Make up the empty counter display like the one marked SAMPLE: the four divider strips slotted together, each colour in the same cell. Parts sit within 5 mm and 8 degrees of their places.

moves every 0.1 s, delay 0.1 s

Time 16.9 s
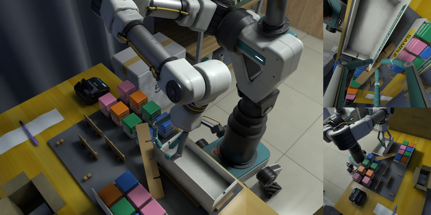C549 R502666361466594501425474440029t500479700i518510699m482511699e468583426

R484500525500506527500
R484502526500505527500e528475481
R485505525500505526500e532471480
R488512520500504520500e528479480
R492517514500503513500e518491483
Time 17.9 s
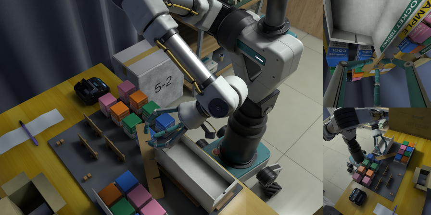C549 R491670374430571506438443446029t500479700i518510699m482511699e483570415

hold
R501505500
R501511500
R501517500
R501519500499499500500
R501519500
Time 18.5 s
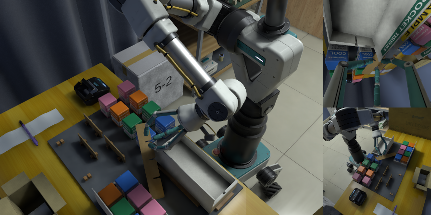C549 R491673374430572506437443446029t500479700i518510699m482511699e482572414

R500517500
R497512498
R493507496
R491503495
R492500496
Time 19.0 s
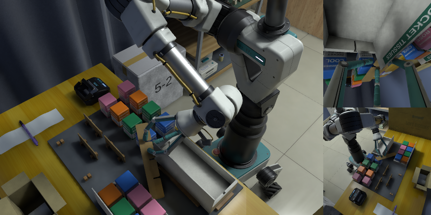C549 R490679373430572505438443446029t500479700i518510699m482511699e481576412

R495499497
hold
hold
hold
hold
Rt500505500i496498500m504498500
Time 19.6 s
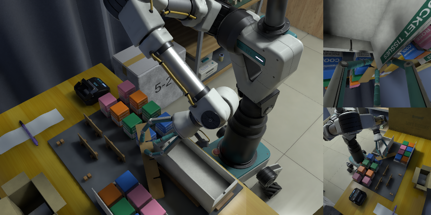C549 R488679372430572505438443446029t500479700i518510699m482511699e480576413

hold
Rt500505500i496498500m504498500
Rt500505500i496498500m504497500
Rt500505500i496498500m504497500
Rt500505500i496497500m504498500
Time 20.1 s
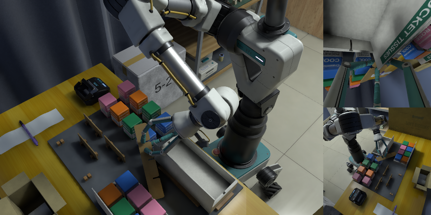C549 R488679372430572505438443446015t500487700i512508699m487507699e480576413

Rt500505500i496497500m504498500
Rt500505500i496497500m504498500
Rt500501500i496496500m504498500
Ri496496500m504497500
Ri495495499m499500500
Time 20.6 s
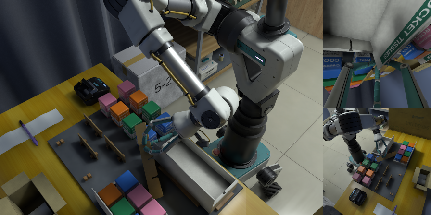C549 R488679372430572504438443446006t500491700i508507700m493505700e480576413

Ri494495499
Rt500506498i495495497m506496498
Rt500512495i488491493m515491494
Rt500518493i481487490m521488491
Rt500518493i481487490m520488490
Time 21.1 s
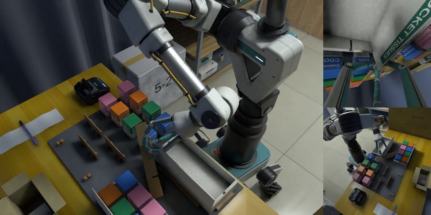C549 R488679372430572504438443446001t500492699i504505699m495503699e480576413

hold
Rt500516494
hold
hold
R501498499
hold
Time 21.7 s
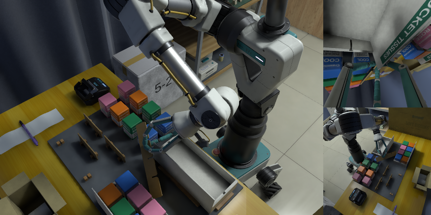C549 R488679372430572504438443446000t500493699i503505699m495504699e480576413

R501496499
R501495500
R501493500
R501492500
R502490500
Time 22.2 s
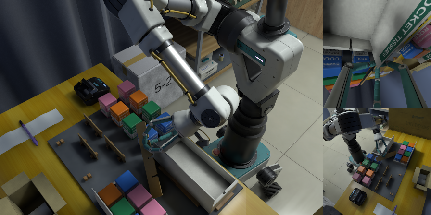C549 R487678372430572504438443446000t500493699i503505699m495503699e480575413

R502488500
R502487500
R501486500
R501487500
R501489499
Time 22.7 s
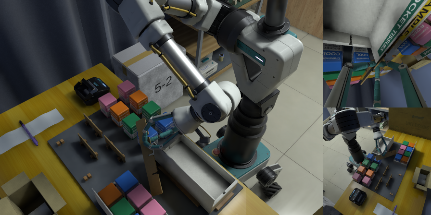C549 R488673372430572505438443446000t500493699i503505699m495503699e481573415

R501492499
hold
hold
hold
hold
R502489500
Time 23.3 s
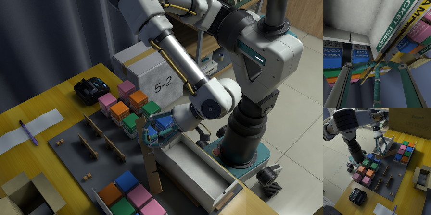C549 R487671372430572504438443446000t500493699i503505699m495503699e481571417

R502478500500500499500
R503464500500499495500
R505454499501497490500
R510451498502495484500
R515452496502493480500e483490546
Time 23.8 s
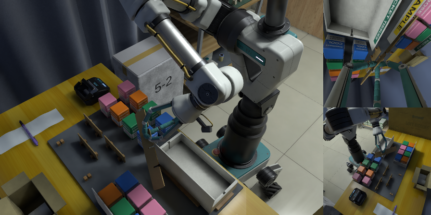C549 R489661372435576504435447445000t500493699i503505699m495503699e479568423

R523459494502491477500
R530467492502491476500
R536478490502491475500
R539487489502491475500
R540497489502491475500
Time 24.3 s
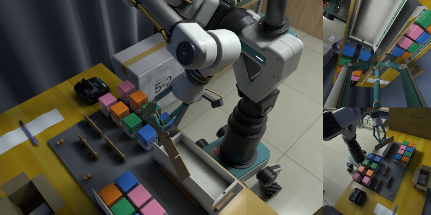C549 R500649369461592500429470436000t500493699i503505699m495503699e474566436

R539507490502491475500
R533519491502491474500
R526529493502491475500
R517538495502492477500e474551504
R510544496502493480500e477550505
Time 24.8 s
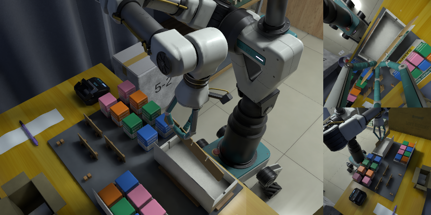C549 R514655366493600500431495427000t500493699i503505699m495503699e466579435

R506542498501495486500
R503536499
R503524500
hold
hold
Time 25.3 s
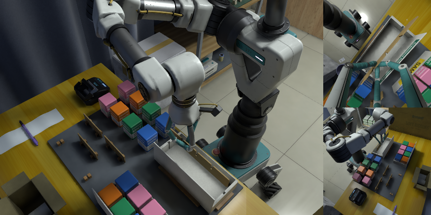C549 R517669365508600501436506424000t500493699i503505699m495503699e460593436

hold
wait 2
R501503500
R501508501
R501516501
R501522501
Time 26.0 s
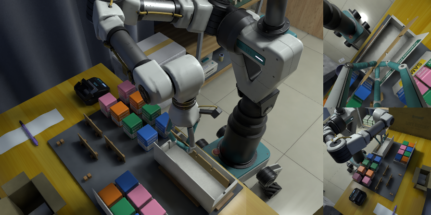C549 R517671365508600501436506424000t500493699i503505699m495503699e460594436

R501529500
R501534500
R501534500e497518497
R501532500e497516498
R501526500
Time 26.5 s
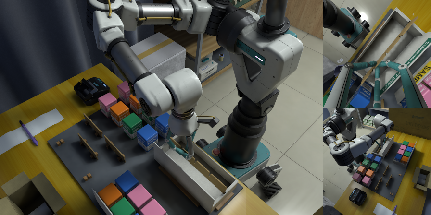C549 R517682365508600501436506424000t500493699i503505699m495503699e458600435

R502520500
R501512500
hold
hold
R501500499
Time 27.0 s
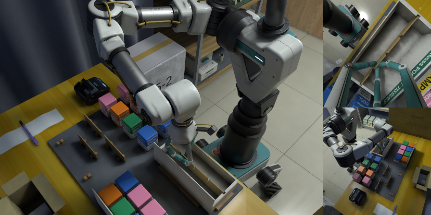C549 R517689365508600501436506424000t500493699i503505699m495503699e458604434

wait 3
Rt500512495i487490493m515491493
Rt500504499i495497498m505497498
Rt500499500i501500500m499500500
Rt500499500i501501500m499501500
Rt500498500i502501500m499501500
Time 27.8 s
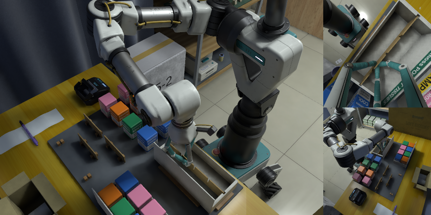C549 R517690365508600501436506424003t500492699i504506699m494504699e458604434

Rt500498500i502501500m498501500
Rt500496500i505502500m496502500
Rt500496500i505501500m496502500
Ri505500500m497501500
Rm498500500
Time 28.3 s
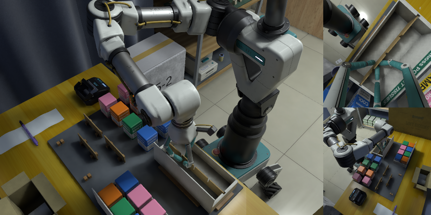C549 R517690365508600501436506424013t500487699i510508699m490507699e458604434

Rm499500500
hold
R501497500
R501490500
R501480500
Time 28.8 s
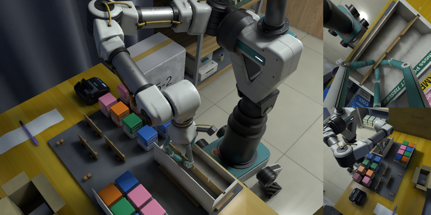C549 R517689365508600501436506424014t500486699i512507699m488507699e458604434

R499466501
R494454502500501501500
R483447505500503501500e500475521
R470446508500504502500e498475530
R455457512500504502500e495482539
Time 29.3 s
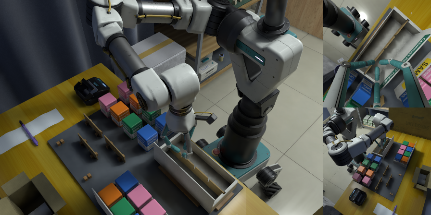C549 R514675366508600501434505425014t500486699i512507699m488507699e458598437

R444472516500504503500
R436488518501504503500
R432498519500504503500
R431505519500504503500
R431508519500504503500e494510539
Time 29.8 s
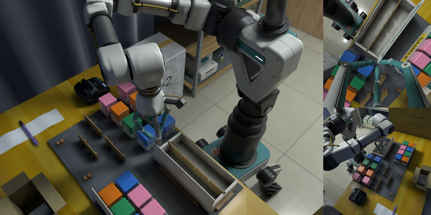C549 R491667372505600500430503428015t500486699i512507699m488507699e456594453

R431509519500504503500
R432509518500504503500
R436510517500504503500
R442512516500504503500
R455513513
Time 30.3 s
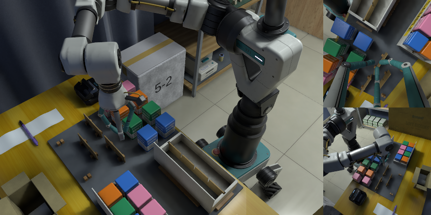C549 R465671379502600500427501432015t500486699i512507699m488507699e454599467

R467513509
R481509505
R491505502
hold
hold
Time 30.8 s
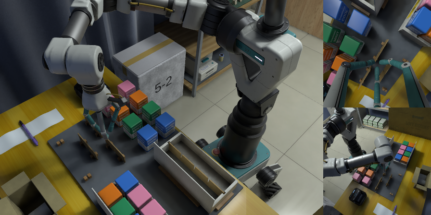C549 R453675383500600500425500434015t500486699i512507699m488507699e453602472

hold
hold
R502507500
R502517500
R502528500
R502533500e498513500
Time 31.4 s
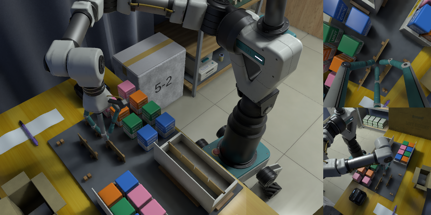C549 R453678383500600500425500434015t500486699i512507699m488507699e453603472

R502531500
R502525500
R502516500
R501508500
hold
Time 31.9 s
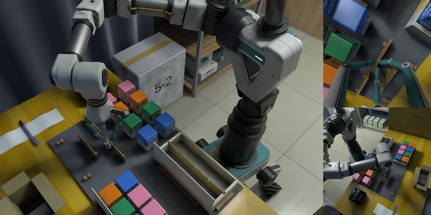C549 R454689383500600500425500434015t500486699i512507699m488507699e453607471

hold
hold
Rt500502500i499499500m502499500
Rt500504500i497498500m504498500
Rt500504500
Rt500504500i497498500m504498500
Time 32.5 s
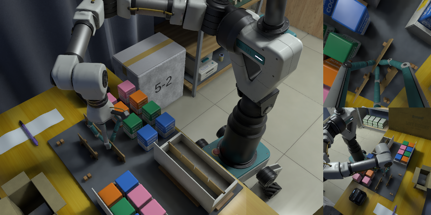C549 R454689383500600500425500434009t500489699i510506699m491505699e452607471

Rt500504500i497498500m504497500
Rt500501500i497498500m504497500
Rt500499500i496497500m500499500
Ri496497500
Ri496497500
Rt500505498i496497497m507496497
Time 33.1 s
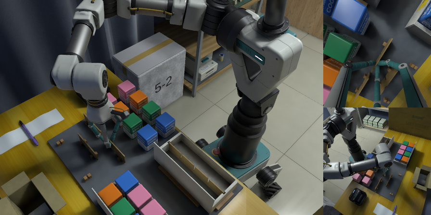C549 R454689383500600500425500434004t500489700i506504700m493504700e452607471

Rt500512496i488493494m515492494
Rt500517493i482489490m522488490
R502497500t500517493i481489490m521488490
R501489500t500516494
R502478499
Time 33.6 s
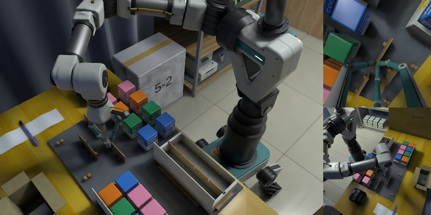C549 R454689383500600500425500434000t500492698i504503699m496503699e452607471

R505462498500502500500
R510450497500505500500
R520444493500511500500
R531445490501517500500e505473489
R543452486501522500500e506471482
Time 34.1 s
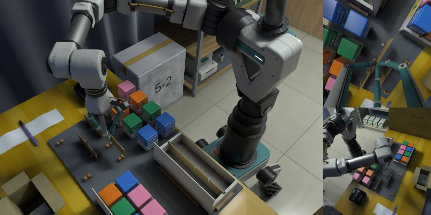C549 R456676382500600499422500437000t500492698i504503699m496503699e453602471

R551461483501525500500
R556470481500527500500
R559476480500527500500
R561480480500527500500
R562482479500527500500
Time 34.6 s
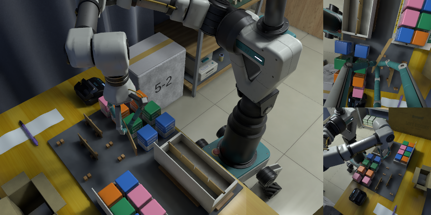C549 R474661376500600500406500465000t500492698i504503699m496503699e456591462

R563483479500527500500e513476465
R563484480500527500500
R562484480500527500500
R562484480500527500500
R562484480500527500500
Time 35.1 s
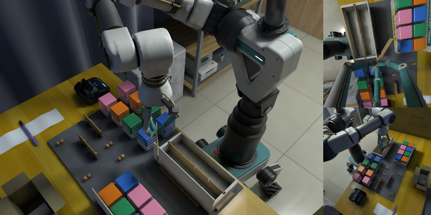C549 R497655368499600500400499499000t500492698i504503699m496503699e461582448

R562484480500527500500e526473463
R563485480500527499500
R562488479499527499500
R561497479499527500500
R559508480499527500500
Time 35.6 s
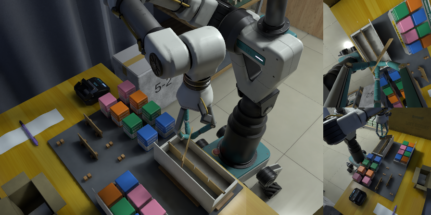C549 R520649360500600500406499535000t500492698i504503699m496503699e472571433

R552524483500527500500
R541539487500527500500e521500467
R527551492500525499500e513506474
R516555496499521499500
R508550498499515500500
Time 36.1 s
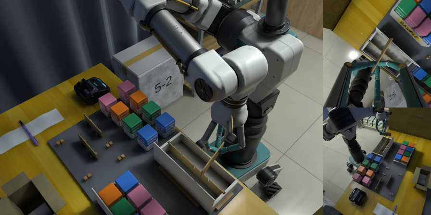C549 R539659353499600500424499565000t500492698i504503699m496503699e482568418

R504540500499509500500
R502525500
R501513500500502500500
hold
hold
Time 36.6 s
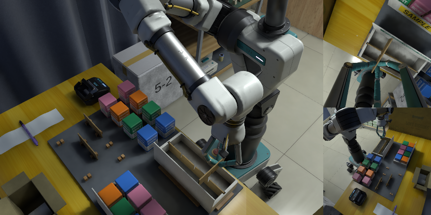C549 R540673353500600500434500575000t500492698i504503699m496503699e483572414

hold
hold
R500503499499500499500
R499509497
R499517497499501498500
R499524498
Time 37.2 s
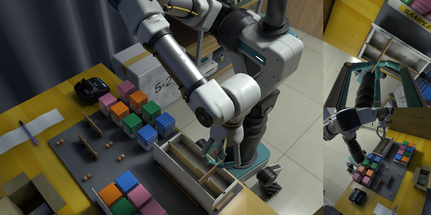C549 R540675352501600499434501575000t500492698i504503699m496503699e482573413

R500529499
R501530500
R501527500
R502521500
R501513500
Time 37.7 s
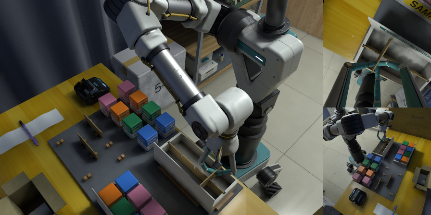C549 R540686352502600499435502576000t500492698i504503699m496503699e480578411

hold
hold
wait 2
Rt500511496i486491493m515491493
R501498500t500504499i495497498m505497498
R501497499t500499500i501500500m499500500
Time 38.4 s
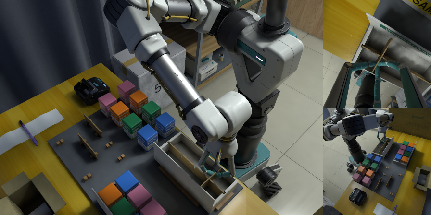C549 R540688352502600499435502576000t500492699i504503699m496503699e480580409

R501494499t500499500i501501500m499501500
R501489499t500499500i501501500m499501500
R501481500t500498500i502501500m498501500e500491507
R499468501500503500500t500497500i503501500m497501500e500482514
R495455502500507500500e499478520
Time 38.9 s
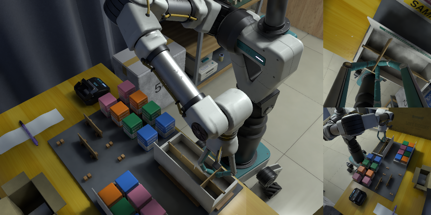C549 R540685352502600499435502576006t500489699i507505699m493505699e480579410

R485449504500514500500i503502500m496502500e496476528
R475449506500519500500i503501500
R464459508501523500500m497501500
R456469510501525500500t500499500
R449482512501526500500
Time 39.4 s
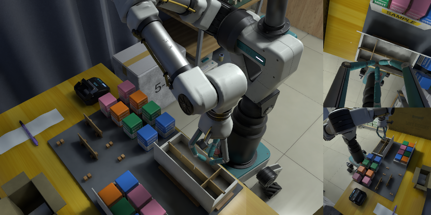C549 R531667354502600498452502588013t500487699i511506699m489507699e479570421

R445492513501526501500
R444499513501526501500
R443503513501526501500e484502534
R443504513500526501500i501500500e485504533
R443505514500526501500e486505532
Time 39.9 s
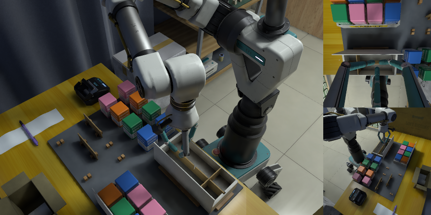C549 R510665359501600499485501599014t500486699i511506699m488507699e472569435

R443505513500526501500e487506530
R443505513501526500500e488506529
R444505513501526500500
R444505513501526500500
R443505513501526501500
